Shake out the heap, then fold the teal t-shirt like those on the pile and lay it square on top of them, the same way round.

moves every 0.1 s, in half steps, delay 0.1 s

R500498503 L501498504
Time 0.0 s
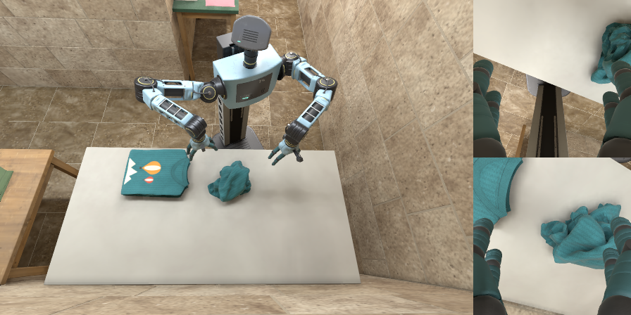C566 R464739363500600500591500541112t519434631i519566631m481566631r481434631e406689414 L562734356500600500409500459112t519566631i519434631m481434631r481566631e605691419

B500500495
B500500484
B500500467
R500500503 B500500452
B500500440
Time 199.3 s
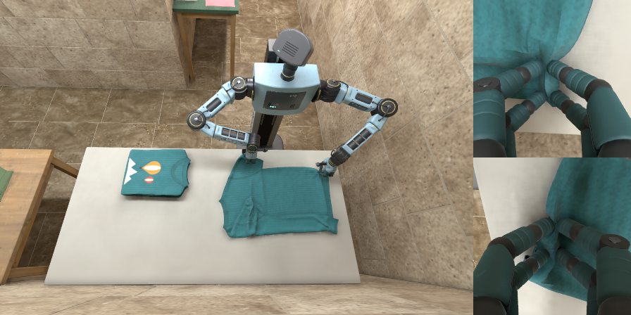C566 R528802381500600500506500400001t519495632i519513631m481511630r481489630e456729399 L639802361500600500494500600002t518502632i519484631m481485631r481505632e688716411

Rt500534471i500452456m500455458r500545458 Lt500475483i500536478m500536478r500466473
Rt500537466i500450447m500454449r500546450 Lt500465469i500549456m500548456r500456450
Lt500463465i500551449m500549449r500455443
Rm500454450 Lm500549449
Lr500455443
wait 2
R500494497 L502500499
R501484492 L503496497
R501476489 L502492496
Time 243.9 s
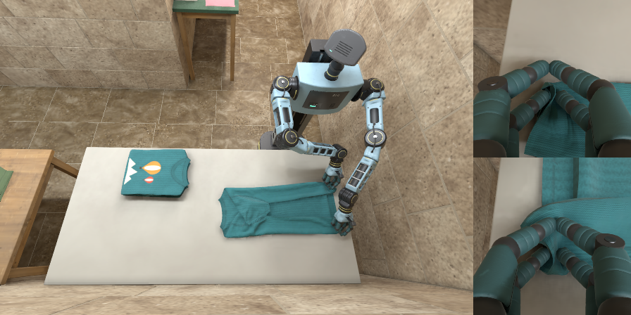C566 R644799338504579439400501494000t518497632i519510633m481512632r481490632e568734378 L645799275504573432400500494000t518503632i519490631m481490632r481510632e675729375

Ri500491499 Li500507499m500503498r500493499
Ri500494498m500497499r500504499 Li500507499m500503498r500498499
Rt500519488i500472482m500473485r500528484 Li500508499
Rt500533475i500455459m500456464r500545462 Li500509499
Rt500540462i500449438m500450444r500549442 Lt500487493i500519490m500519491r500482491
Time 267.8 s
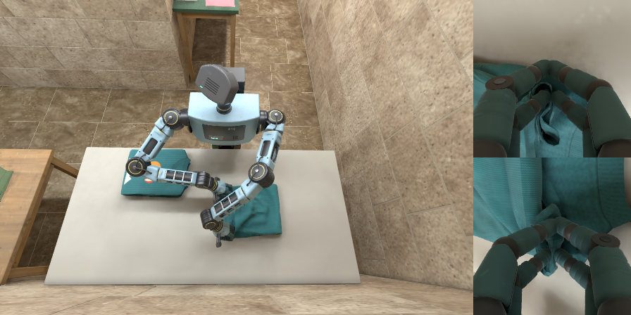C566 R497797326557582494418557496000t518500630i519508633m481508630r481494631e391741345 L498796269543587474410542491000t519501630i519493633m481491632r481506631e532720327

hold
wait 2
R501500502499500508500t501534469i500451444m500453451r500547448 L503498503501500507500t500465469i500549444m500549447r500453448
R504498502499500517500t501517485i500465470m500467474r500532473 L505498503503502513500t500482485i500535470m500535472r500467473
R504498502498500525500t500489499i500497494m500500497r500499496 L505498503506502519500t500511498i500502493m500501495r500501496
R505498503499500530500t500474501i500520499m500519501r500479500e544482462 L507498502505502522500t500526501i500480498m500482499r500521500
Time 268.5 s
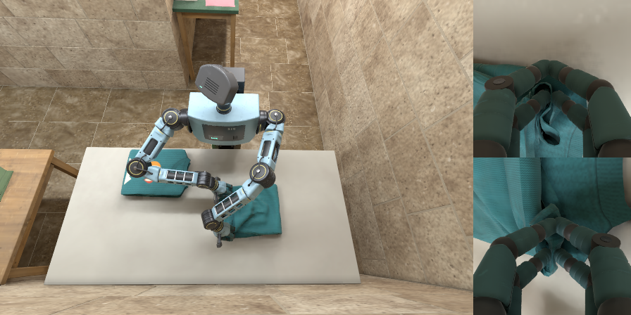C566 R497797326551586493414551495000t519496629i519506630m481508630r481492630e394740343 L498796269538589475407537492000t519505629i519494630m481491631r481507630e535719326

R505498503499500530500t500476502i500522501m500522501r500477501 L504498502505502522500t500523502i500478501m500479500r500524501
R505498503499500530500m500520501r500479501 L504498502505502522500t500516502m500480502r500521502
R504498502499502530500m500508500r500491500 L505500503504502520500m500492501r500509501
R505498503501502528500r500498500 L505500503504502520500r500502500
R504498502498502528500m500499500r500501500 L505500503505502522500m500501500r500499500
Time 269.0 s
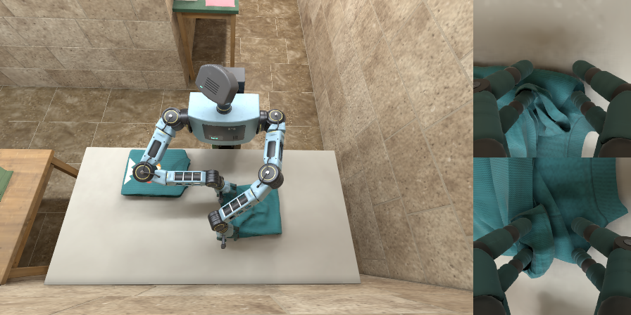C566 R497797326532594493405532496039t519472631i519527631m481529631r481470631e403736336 L498796269524595478403523495039t519528631i519473631m481471631r481529631e544717325

R505498503498500528500 L504498502505502522500
R505498503498500528500 L504498502505500522500
R505498503501500528500 L504498502505500522500
R504498502501502528500 L505500503505500522500
R503498503499502527500 L503500503504502520500
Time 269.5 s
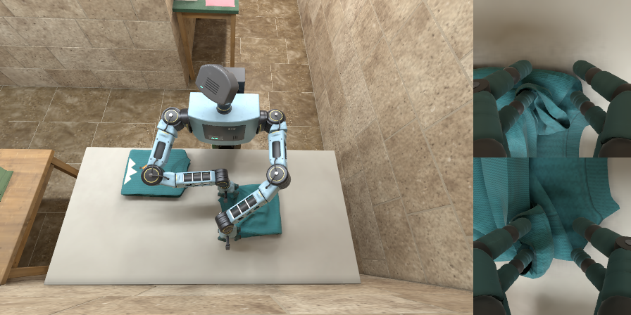C566 R497797326513599493401513496040t519472631i519528631m481529631r481471631e414734331 L499796269509598482400508496040t519528631i519472631m481472631r481528631e552718325

R493498501498500520500 L494500502502502514500
R483500502499500511500 L483498502
R473500502 L473498502
R469500503 L469498503
R469500500 L469500503
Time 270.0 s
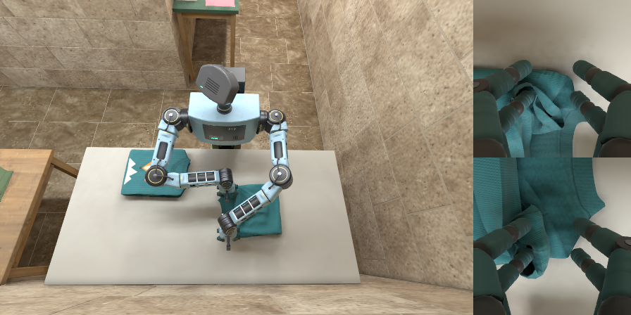C566 R494796326504600492400504497040t519472631i519528631m481529631r481471631e416732330 L495796269503598483400502497040t519528631i519472631m481472631r481528631e551719325

R470500502 L471500503
R470500502 L471500503
R470500502 L471500503
R470500502 L470500502
R472498501 L473496502
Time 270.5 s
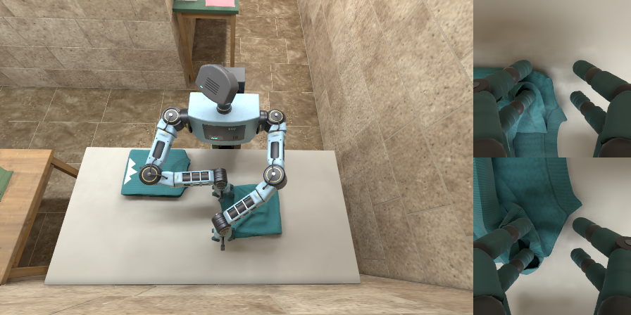C566 R488796326504600492400504497040t519472631i519528631m481529631r481471631e410732332 L489796269503598483400502497040t519528631i519472631m481472631r481528631e545720325

R476484502 L479482503
R483468502 L483466504
R487456503 L488454505
R491452505 L490450506
R491450505 L492450507
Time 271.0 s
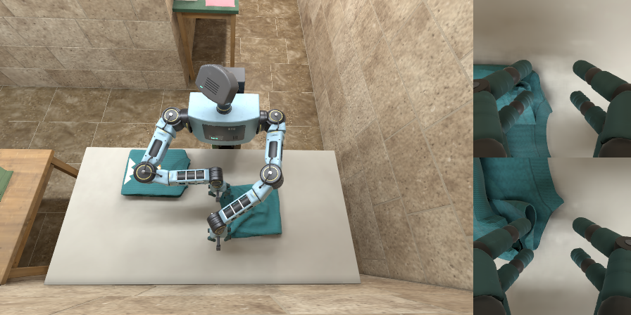C566 R484790326505600492400504497040t519472631i519528631m481529631r481471631e405729333 L485790269503598482400502497040t519528631i519472631m481472631r481528631e543717325

R491452505 L491452505
R494466502 L495466504
hold
hold
hold
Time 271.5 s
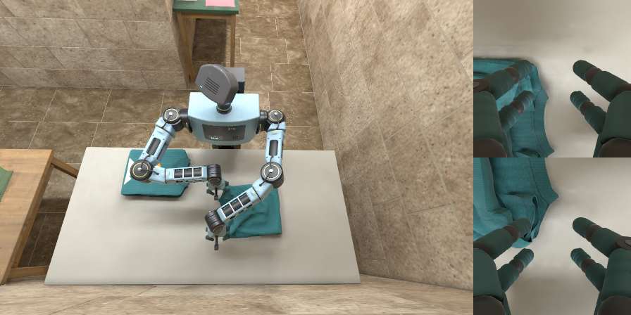C566 R482784327504600492400504497040t519472631i519528631m481529631r481471631e404726333 L484784269503598482400502497040t519528631i519472631m481472631r481528631e543714325

hold
hold
R490472495494500500500t500488500i500512500m500512500r500488500 L520472517496500501500t500512500i500488500m500489500r500511500
R480444486490502501500t500476500i500524500m500524500r500476500 L539444530491502502500t500524500i500476500m500477500r500523500e562450502
R472422479486502502500t500473500i500528500m500527500r500473500e474454509 L556422541487502500500t500527500i500472500m500472500r500528500e585436506
R469416476484502503500e474450509 L562416547487502500500
